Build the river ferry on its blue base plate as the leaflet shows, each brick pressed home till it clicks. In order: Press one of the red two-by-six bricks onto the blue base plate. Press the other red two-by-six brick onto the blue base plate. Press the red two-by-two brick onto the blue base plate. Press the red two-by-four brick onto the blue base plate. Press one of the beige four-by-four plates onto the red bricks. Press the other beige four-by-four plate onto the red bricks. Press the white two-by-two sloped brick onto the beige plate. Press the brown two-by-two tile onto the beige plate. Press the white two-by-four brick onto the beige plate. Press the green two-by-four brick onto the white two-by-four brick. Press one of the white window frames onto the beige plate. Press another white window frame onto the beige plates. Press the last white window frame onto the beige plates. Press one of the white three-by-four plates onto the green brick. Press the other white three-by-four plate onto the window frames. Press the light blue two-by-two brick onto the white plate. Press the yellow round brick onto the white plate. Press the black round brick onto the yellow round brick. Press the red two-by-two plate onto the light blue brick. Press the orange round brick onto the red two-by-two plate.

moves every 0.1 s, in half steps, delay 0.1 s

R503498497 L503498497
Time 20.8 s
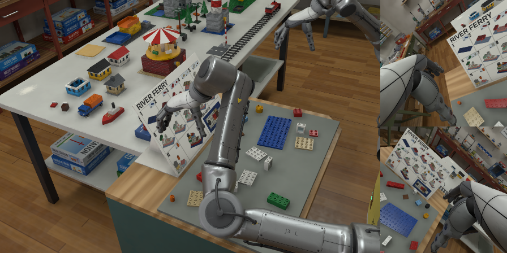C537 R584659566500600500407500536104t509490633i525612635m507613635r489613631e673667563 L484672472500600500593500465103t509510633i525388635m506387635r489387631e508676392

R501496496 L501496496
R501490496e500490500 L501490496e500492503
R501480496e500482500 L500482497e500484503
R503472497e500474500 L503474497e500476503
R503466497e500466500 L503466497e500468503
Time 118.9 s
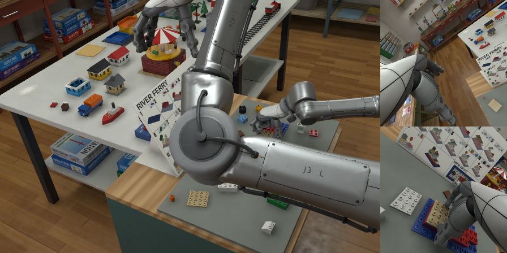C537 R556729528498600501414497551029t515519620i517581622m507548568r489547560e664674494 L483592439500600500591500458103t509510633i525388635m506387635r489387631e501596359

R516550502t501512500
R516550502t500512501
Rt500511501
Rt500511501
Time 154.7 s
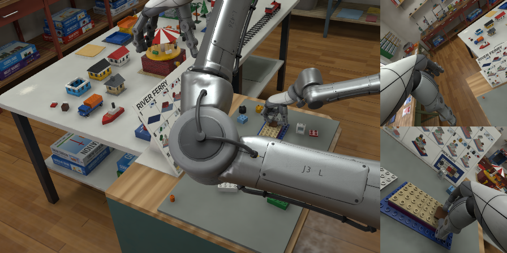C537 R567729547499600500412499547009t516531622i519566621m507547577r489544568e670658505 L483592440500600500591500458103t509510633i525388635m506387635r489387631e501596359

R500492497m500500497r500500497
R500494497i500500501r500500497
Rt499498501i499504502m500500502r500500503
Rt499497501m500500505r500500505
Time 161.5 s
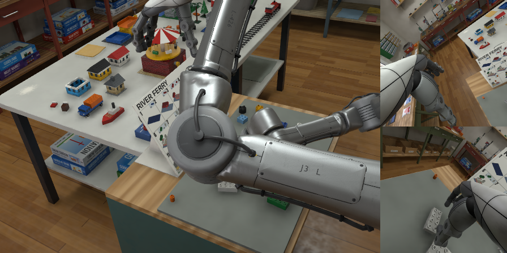C537 R516723473500600500401500516031t514518623i516583624m506547580r489544572e628680489 L483592440500600500591500458103t509510633i525388635m506387635r489387631e501596359

hold
hold
R500506497
R500516497
R500522497
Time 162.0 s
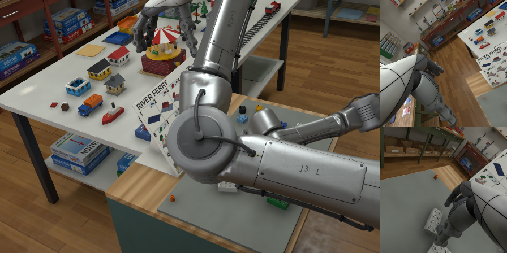C537 R516724473500600500401500516031t514518623i516583624m506547580r489544572e627680488 L483592440500600500591500458103t509510633i525388635m506387635r489387631e501596359

R501524498
R501522498
R502518497
R502512497
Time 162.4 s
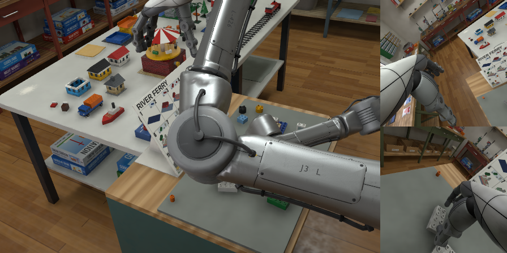C537 R516729473500600500401500515031t514518623i516583624m506547580r489544572e628681487 L483592440500600500591500458103t509510633i525388635m506387635r489387631e501596359

R502510497
R500506497
R500504497t500502499i500499499
R501506498t501506499i501495499
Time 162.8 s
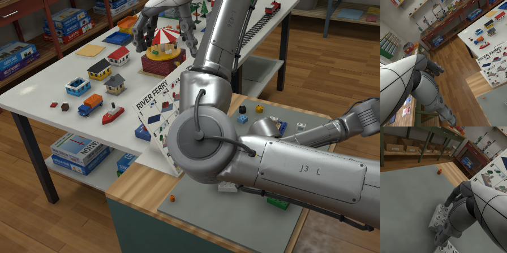C537 R516732473500600500401500515031t514518623i516583624m506547580r489544572e628682486 L483592440500600500591500458103t509510633i525388635m506387635r489387631e501596359

R502508497t502509499i501492499
Rt501506500i500496500
R502504497t500503500i500496499m500500499r500500499
Rt500508498i501491497m501500496r500500497
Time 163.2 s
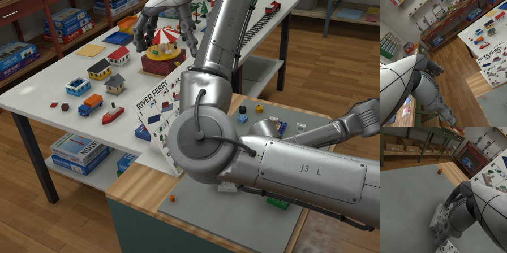C537 R516733473500600500401500515027t515520623i517581624m506547580r489544572e628682485 L483592440500600500591500458103t509510633i525388635m506387635r489387631e501596359

Rt501511498i502488496
R501502498t501511498m500500497r500500497
R501492498t501513498i502487497m500500497r500500497
R504482501t501512498m500500497r500500497
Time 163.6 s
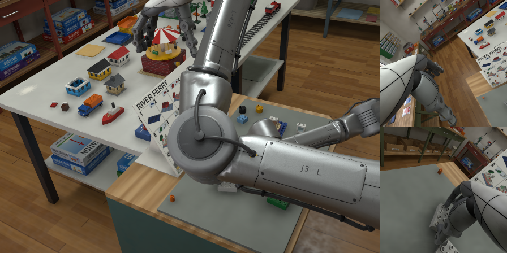C537 R516733473500600500401500515028t515520622i517581623m507547576r489544569e628682485 L483592440500600500591500458103t509510633i525388635m506387635r489387631e501596359

R510470510502502501500t501513497m500500497r500500497
R520464520500504500500t501513497m500500497r500500497e511484524
R535462543501508498500t501513497m500500497r500501497e524478534
R547462563502512497500t501513497m500500497r500501497e536474538
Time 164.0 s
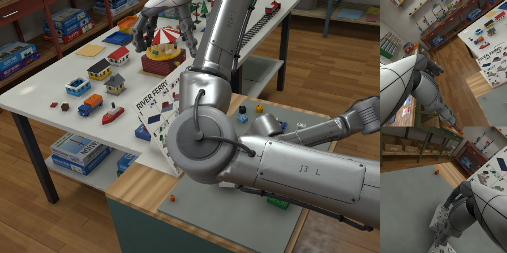C537 R518728475500600500401500517027t515520623i517580624m507547573r489544565e630681488 L483592440500600500591500458103t509510633i525388635m506387635r489387631e501596359

R559464580502514497500t501513497m500500497r500501497
R566468590502516497500t501513497m500501498r500501498
R571476594504516495500t501512497m500501498
R571480594504516495500t501512497m500501499r500502499
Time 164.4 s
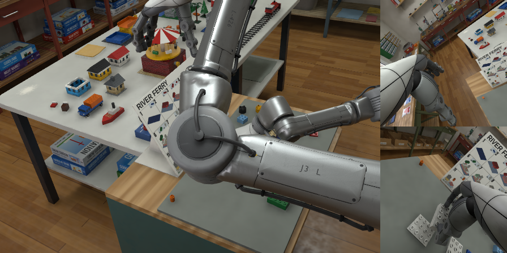C537 R529721491501600502404501526028t515520623i517580624m507547569r489545561e641675496 L483592440500600500591500458103t509510633i525388635m506387635r489387631e501596359

R571484594504518495500t501512497
R569490593504518495500t501512497
R563496585504516495500t501512497
R556500572502512497500t501512497
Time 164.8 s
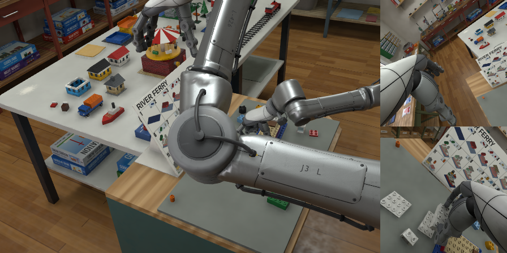C537 R544718511505600503408503538028t515520622i517580624m507548568r489547560e654668502 L483592440500600500591500458103t509510633i525388635m506387635r489387631e501596359

R540504552502510497500t501512497
R527508534t501512498
R515512517501504498500t501512498
R508512506501502498500t501512498
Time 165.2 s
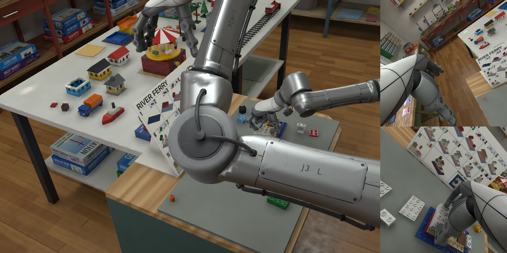C537 R553719524507600504411504545028t515520622i517580624m507548568r489547560e661664504 L483592440500600500591500458103t509510633i525388635m506387635r489387631e501596359

R503506500t501513497
Rt501513497
Rt501513497
Rt501513497
R500498497t501513497
R500504497499500502500t501513497
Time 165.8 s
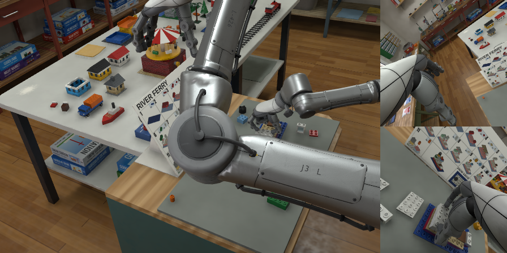C537 R554721525508600504411505545028t515520623i517580624m507548568r489547560e661665503 L483592440500600500591500458103t509510633i525388635m506387635r489387631e501596359

R500510497499502502500t501512497
R501510498499502502500t501512497
R501506498t501513497
R506502499499500502500t501512497e502494504
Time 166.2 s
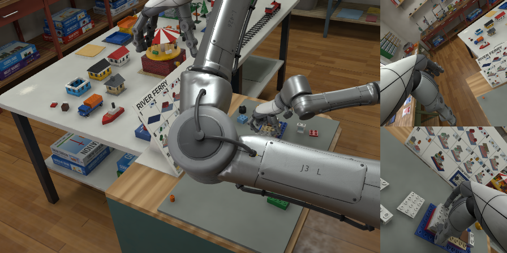C537 R553723525507600503411505546028t515520622i517580624m507548568r489547560e661666503 L483592440500600500591500458103t509510633i525388635m506387635r489387631e501596359

R510500500499500504500t501512497
R510504500495500509500t501512497
R507506501493500512500t501512498
R506510499494500511500
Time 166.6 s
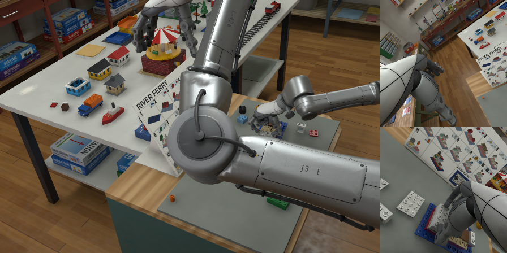C537 R554724525503600502411502546028t515520622i517580624m507548568r489547560e663665502 L483592440500600500591500458103t509510633i525388635m506387635r489387631e501596359

R506516499
R506522499499500502500
R506530499
R509536502
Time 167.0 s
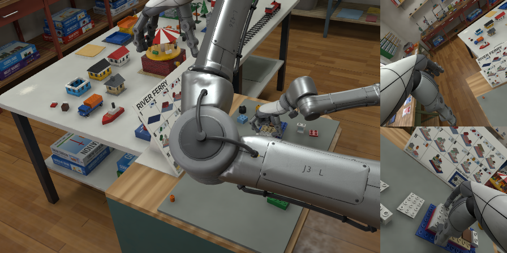C537 R555724525497600499411498546028t515520622i517580623m507548568r489547560e666666501 L483592439500600500591500458103t509510633i525388635m506387635r489387631e501596359

R513538503t501513499
R515538504t501513499
Rt501513500
R512538504t501512500
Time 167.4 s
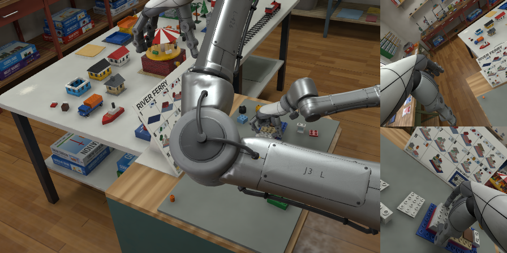C537 R555725525496600500411497545029t515520620i517581622m507548568r489547560e666666501 L483592439500600500591500458103t509510633i525388635m506387635r489387631e501596359

Rt501512500
R510534503t500509501i501490499
R507522501t500503500i500496500
R503510500t500499500i500500501
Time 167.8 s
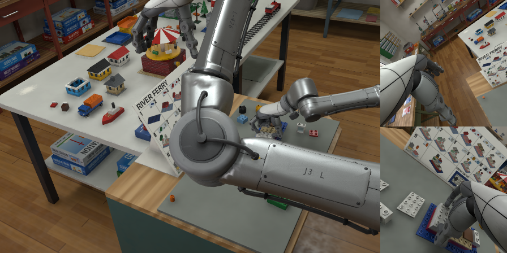C537 R555725525497600500411497546029t515520620i517581622m507548568r489547560e666666501 L483592439500600500591500458103t509510633i525388635m506387635r489387631e501596359

R501500498i500501502
R500490497
R501490496t500499501i500503503
R501492496t499499502i499504504
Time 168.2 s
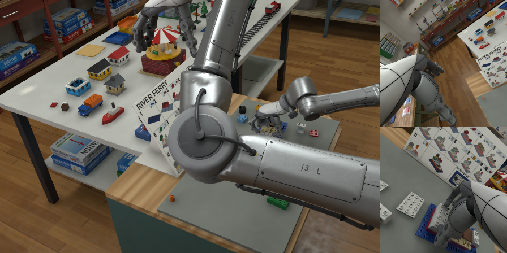C537 R555725526498600499411499546031t515518620i517582623m507548568r489547560e666666501 L483592441500600500591500458103t509510633i525388635m506387635r489387631e501596359

Rt500498502
hold
R500496497
R500488497i500500499
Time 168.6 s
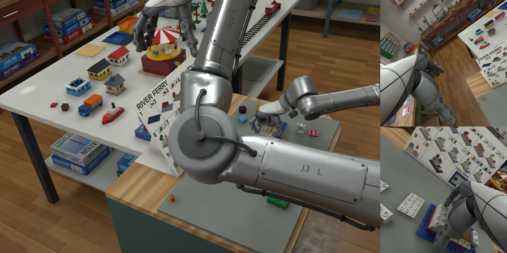C537 R555724525498600499411499546034t514516622i516585627m507548568r489547560e666666501 L483592440500600500591500458103t509510633i525388635m506387635r489387631e501596359

R501478493t500500502m500499504r500498503
R503474477500502500500m500498507r500497507
R503478457500504500500t500502500i500499498m500499512r500497511
R502482430500506500500t500504500i500497500m500500508r500498508
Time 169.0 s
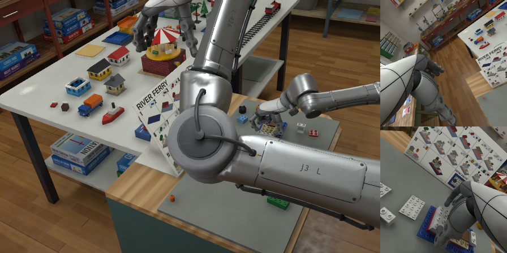C537 R555720523498600499412499547033t514516624i516584626m507547573r489544565e666665502 L483592440500600500591500458103t509510633i525388635m506387635r489387631e501596359

R502486407501508498500t500501500i500499499m500501505
R502490387500508497500r500500501
R502494377500510497500
R502498372501510498500
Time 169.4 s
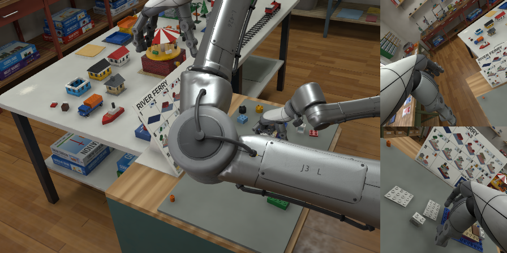C537 R555718503498600499414499552031t514518624i517583624m507547580r489543571e667672495 L483592440500600500591500458103t509510633i525388635m506387635r489387631e501596359

R502500372501510498500e475556442
R502504372500510497500t500501499e470554438
R502508374500510497500e468554431
R502512384500508497500e469548430
